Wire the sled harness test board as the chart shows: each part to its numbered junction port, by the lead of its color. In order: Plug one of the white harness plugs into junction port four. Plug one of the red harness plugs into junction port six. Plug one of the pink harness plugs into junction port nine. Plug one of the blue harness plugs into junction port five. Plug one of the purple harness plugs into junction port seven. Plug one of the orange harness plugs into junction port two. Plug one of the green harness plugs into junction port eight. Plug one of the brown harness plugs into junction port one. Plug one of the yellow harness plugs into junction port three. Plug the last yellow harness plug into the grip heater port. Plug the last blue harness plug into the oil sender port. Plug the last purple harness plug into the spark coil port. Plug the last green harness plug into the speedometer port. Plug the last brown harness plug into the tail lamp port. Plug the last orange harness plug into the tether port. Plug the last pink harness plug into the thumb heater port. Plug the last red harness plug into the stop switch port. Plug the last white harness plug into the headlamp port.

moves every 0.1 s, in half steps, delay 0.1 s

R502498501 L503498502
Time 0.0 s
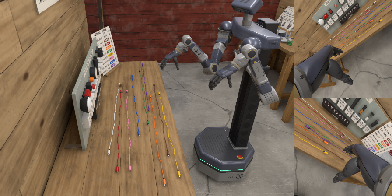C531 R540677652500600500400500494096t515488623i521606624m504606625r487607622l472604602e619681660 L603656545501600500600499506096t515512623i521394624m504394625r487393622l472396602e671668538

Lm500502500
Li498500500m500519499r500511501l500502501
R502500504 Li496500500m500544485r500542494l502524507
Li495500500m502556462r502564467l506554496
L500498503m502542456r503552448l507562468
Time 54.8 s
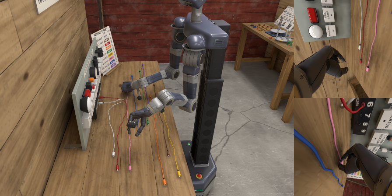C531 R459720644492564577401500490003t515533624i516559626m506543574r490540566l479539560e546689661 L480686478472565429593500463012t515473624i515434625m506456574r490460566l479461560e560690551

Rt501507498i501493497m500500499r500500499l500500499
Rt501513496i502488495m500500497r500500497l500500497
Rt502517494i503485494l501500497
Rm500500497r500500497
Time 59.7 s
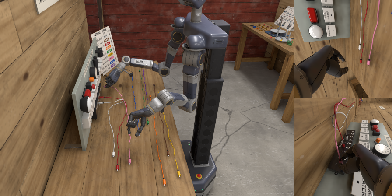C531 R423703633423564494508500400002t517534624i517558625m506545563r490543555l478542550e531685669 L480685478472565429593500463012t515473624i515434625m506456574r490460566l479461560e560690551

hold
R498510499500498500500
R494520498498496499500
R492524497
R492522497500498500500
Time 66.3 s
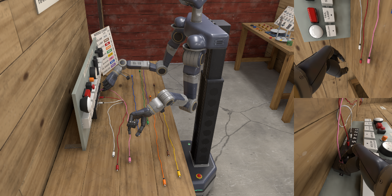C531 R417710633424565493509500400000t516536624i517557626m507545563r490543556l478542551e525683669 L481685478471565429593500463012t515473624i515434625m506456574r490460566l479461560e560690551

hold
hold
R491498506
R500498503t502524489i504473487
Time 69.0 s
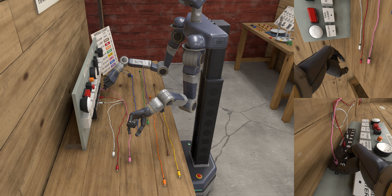C531 R419704633424564494508500400011t515529625i515565626m506544574r490540566l479539559e528684669 L480685478472565429593500463012t515473624i515434625m506456574r490460566l479461560e560690551

R556458508500522500500 L505510538500492500500
R567454523500528500500 L507514549500490500500
R563458539500530500500 L508514552500488500500
R551472563500530500500 L507516556499488502500e546492539
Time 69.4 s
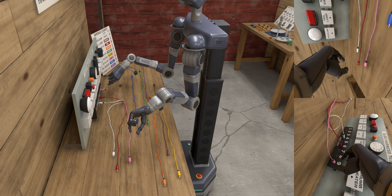C531 R432695638424564509489500401012t515528625i516566626m506544574r490540566l479539559e542689665 L482689488477565428595500470012t515473624i515434625m506456574r490460566l479461560e567690559

R543484582500530500500 L505518559499486502500
R538488593500532500500 L506520561500486500500
R536490594500532500500 L507518559500486500500
R536490594500530500500 L506518561498486499500
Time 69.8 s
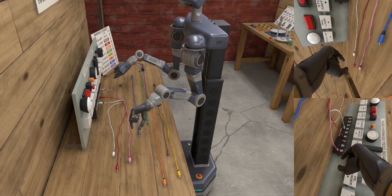C531 R441692658428564526465499406012t515528625i516566626m506544574r490540566l479539559e552690661 L483693501485565425598500480012t515473624i515434625m506456574r490460566l479461560e577687567

R536490594501530498500 L507520559500486500500
R535490593501532498500 L508520557500488500500
R534490595502532501500 L507520556500486500500
R535490596502532501500 L506522551500486500500
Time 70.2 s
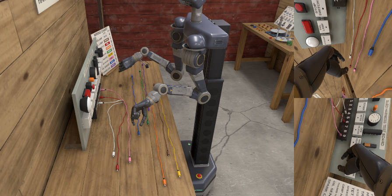C531 R449690680436564543444500417012t515528625i516566626m506544574r490540566l479539559e557690657 L485697514492565424600500490012t515473624i515434625m506456574r490460566l479461560e585684570

R536488594500532500500 L504526542500486500500
R536488594500532500500 L504530530500486500500
R534490595501532498500 L502534518500486500500
R534490595501530498500 L502538511500488500500e495498507
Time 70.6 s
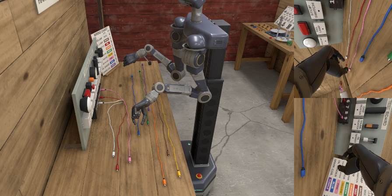C531 R457688702449564557426500433012t515528625i516566626m506544574r490540566l479539559e557690657 L485704521501564424600500501012t515473624i515434625m506456574r490460566l479461560e586684571

R534490590500530500500 L502536504500488500500
R531490581502528501500 L502532501500490500500
R526490567502522501500 L500526500500492500500
R516494540500514500500 L501516498
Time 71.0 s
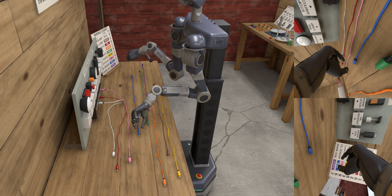C531 R464686720461564566414500449012t515528625i516566626m506544574r490540566l479539559e554690658 L485711522507564424600500509012t515473624i515434625m506456574r490460566l479461560e585684571

R507496515 L501508498500498500500
hold
hold
L503500500
hold
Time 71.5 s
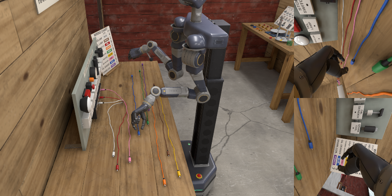C531 R465686722463564567413500451012t515528625i516566626m506544574r490540566l479539559e553690659 L485712522507564424600500510012t515473624i515434625m506456574r490460566l479461560e584684571

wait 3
L502500497
hold
L502500497
hold
hold
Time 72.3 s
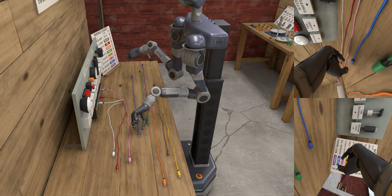C531 R465686722463564567413500451012t515528625i516566626m506544574r490540566l479539559e553690659 L485712521507564424600500510012t515473624i515434625m506456574r490460566l479461560e584684571

hold
L500514500
L500528500
L501532498
L501528498
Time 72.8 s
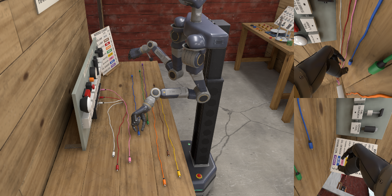C531 R465686722463564567413500451012t515528625i516566626m506544574r490540566l479539559e553690659 L485716521508564424600500510012t515473624i515434625m506456574r490460566l479461560e584684571

L502522501
L503516500
L501510498
L501506498
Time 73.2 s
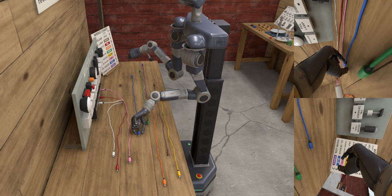C531 R465686722463564567413500451012t515528625i516566626m506544574r490540566l479539559e553690659 L485721521507564423600500510012t514473624i515434625m506456574r490460566l479461560e584684571

R502500497
hold
hold
Lt502500500
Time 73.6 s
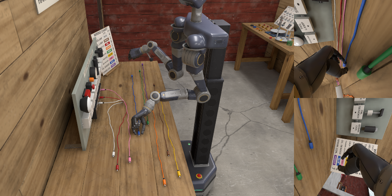C531 R465686722463564567413500451012t515528625i516566626m506544574r490540566l479539559e553690659 L485721521507564423600500510012t514473624i515435625m506456574r490460566l479461560e584684571

hold
L503502500i500498501
L503500500t502495500i500502501
Lt501495500i500504500
Li501506500
Lt501495500i501507500
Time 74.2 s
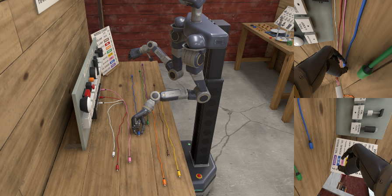C531 R465686722463564567413500451012t515528625i516566626m506544574r490540566l479539559e553690659 L485721521507564423600500509007t515469624i515436626m506456574r490460566l479461560e585684571

Li501507500
Lt500496500i501508499
Lt500496500i501509499
Lt500496499i501507498
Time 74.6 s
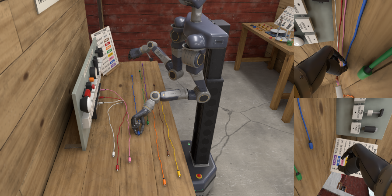C531 R465686722463564567413500451012t515528625i516566626m506544574r490540566l479539559e553690659 L485721521507564423600500509003t515466625i515440627m506456574r490460566l479461560e584684571

Lt501490497i502513496m500500498r500500498l500500498
Lt502484494i503518493m500500497r500500497l501500497
Lt502483494i503519493m500500497
Lt502482494i504520492m500500497r500500497l501499497
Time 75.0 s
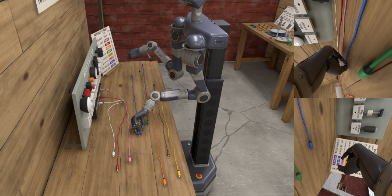C531 R465686722463564567413500451012t515528625i516566626m506544574r490540566l479539559e553690659 L485721521507564423600500509001t515465624i516442626m506456572r490460563l479461557e585684571

Lt502483494m500500497r500500497
Lm500500497l500500498
Lm500500497r500500497l500500498
hold
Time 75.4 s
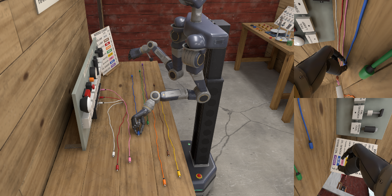C531 R465686722463564567413500451012t515528625i516566626m506544574r490540566l479539559e553690659 L485720521507564423600501510001t515465624i519442627m506456568r490460560l479460555e584684571

Lm500500497r500499497l500499498
L503504502
L503492502501504498500t504483494m500500497l500499498
L505472503501510498500r499499498
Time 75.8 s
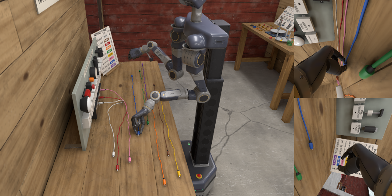C531 R465686722463564567413500451012t515528625i516566626m506544574r490540566l479539559e553690659 L485719521506564423600500509001t514465624i519442627m506456565r490459558l479459552e585684571

L504444501501518498500t504486495i499517493m500499498
L502428504500526500500t504491498i498512496l500499499
L494432515500532500500t504492498i499510497r500499500
R503498500 L484444530500536500500i501509497
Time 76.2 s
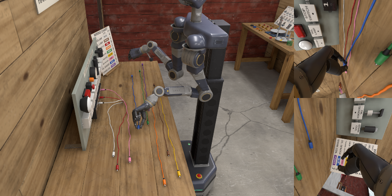C531 R465686722463564567413500451012t515528625i516566626m506544574r490540566l479539559e553690659 L484706523492564424599500490002t517466625i516442626m506455563r490458556l478458551e589682572

L470462550500536500500t500490497m500500501l500500501
L459478564500536500500t500489497i502510497
L457486572500538500500t499490497i501509497
L455488574502538501500t500489497i502510497l501500500
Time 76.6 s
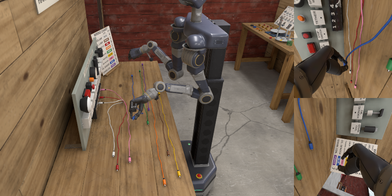C531 R465686722463564567413500451012t515528625i516566626m506544574r490540566l479539559e553690659 L475700537471564429593499462002t517466625i516442626m506455564r490458557l478458552e588684566

L453488574502536501500t500488496i502512496
L453490574500536500500t500490497i502511497
L454492573500538500500t500488496i502512496m500500499
L454492573502538501500t500487495i502514495
